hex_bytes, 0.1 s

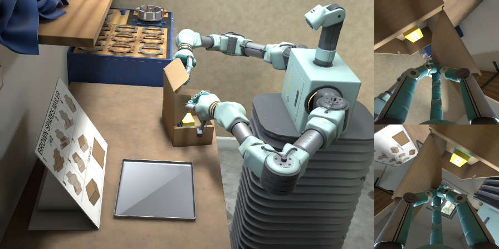R 43 765 1583, -3 31 -95, 100 4 -2, 1, tips 0 -8 146, 7 5 148, -8 5 147. L 83 767 1414, -45 31 84, -89 -4 -46, 0, tips 0 6 144, 6 -2 145, -4 -3 144. Base. Camera 1787, 4 52 85, 100 -8 0

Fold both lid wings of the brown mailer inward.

8037FE809800800800FF18008837AF75B7A477A89D7A377B800800800800800800D1A80083982C8357D784E7C87E0845800800800
